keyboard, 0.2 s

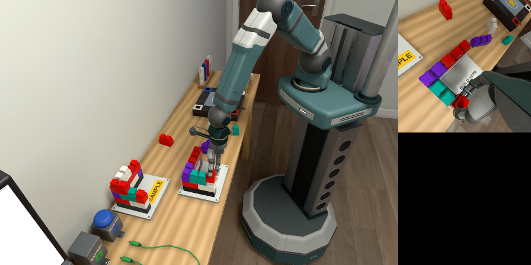R 3 732 656, -20 77 -60, 19 63 75, 27, tips 16 25 124, 20 67 125, 4 67 125. Base. Camera 845, -4 63 77, 100 6 0

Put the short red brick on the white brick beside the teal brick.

> r3 thumb -1 -11 2 index 0 7 2 middle 0 4 1
